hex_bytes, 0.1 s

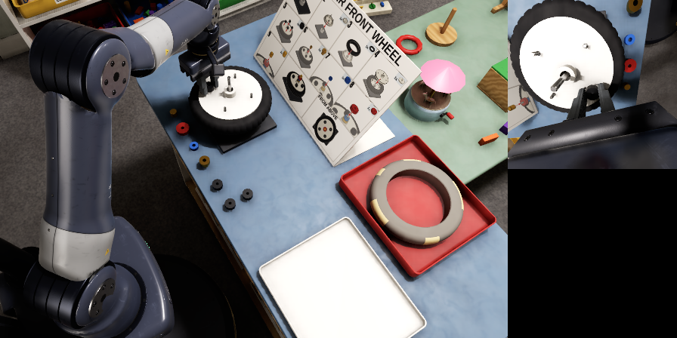R -108 741 632, -1 100 0, -74 -1 -67, 24. Base. Camera 843, 0 88 47, 100 0 0

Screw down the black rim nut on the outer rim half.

8007FF8007F17FBACFFF9800800800
